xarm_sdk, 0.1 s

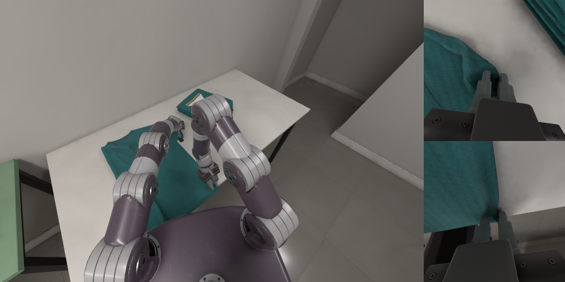R 302 -93 819, -34 -16 -92, 43 -90 0, 16. L 731 43 822, 59 -1 -81, -2 -100 -1, 15. Base. Camera 16 -17 1562, 60 -14 -79, -23 -97 0
right.set_servo_cartesian([301.9, -93.3, 818.7, -179.9, 22.3, 25.5])
right.set_gripper_position(148)
left.set_servo_cartesian([730.9, 42.9, 821.6, -179.5, -36.0, -1.3])
left.set_gripper_position(134)
base.move(0.0, 0.0, 0.0)

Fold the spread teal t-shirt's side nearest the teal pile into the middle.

right.set_servo_cartesian([298.5, -89.2, 817.1, -179.8, 22.4, 25.5])
right.set_gripper_position(76)
left.set_servo_cartesian([731.2, 48.1, 818.5, -179.5, -35.9, -1.3])
left.set_gripper_position(79)
